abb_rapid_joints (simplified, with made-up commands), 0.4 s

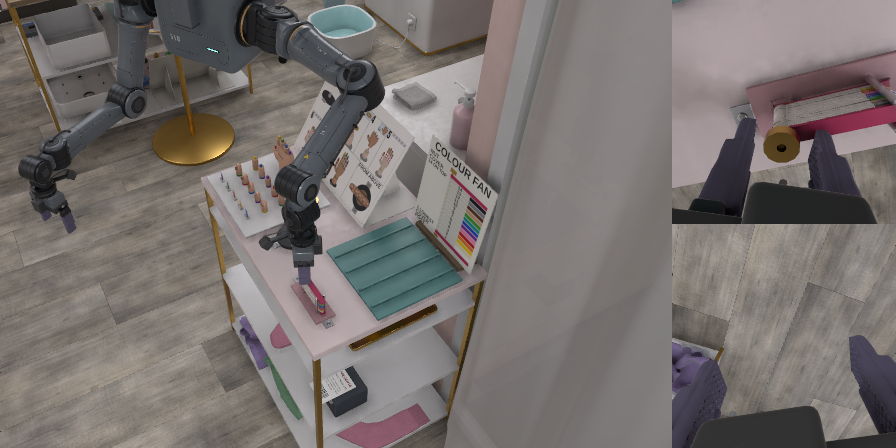R joints 16 1 4 76 -9 -92 6, 526 -261 697, 0 0 -100, 0 -100 0, 94. L joints 101 73 -123 84 -68 5 -134, 429 561 854, 0 0 -100, 82 57 0, 42. Torso joints 476. Base. Camera 1297 1164 2097, -60 -36 -71, -51 86 0
T_ROB_R: MoveAbsJ [16.2,0.6,3.5,76.0,-9.3,-92.2,5.7], v10, fine, tool0;
T_ROB_R: g_MoveTo 94.0;
T_ROB_L: MoveAbsJ [100.7,73.2,-123.1,84.0,-67.7,5.5,-134.4], v10, fine, tool0;
T_ROB_L: g_MoveTo 41.8;
Set_torso [476.4];
Set_base [0.0,0.0,0.0];

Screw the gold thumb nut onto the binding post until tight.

T_ROB_L: MoveAbsJ [101.9,73.8,-122.6,84.5,-69.4,5.3,-135.1], v30, fine, tool0;
T_ROB_L: g_MoveTo 45.2;
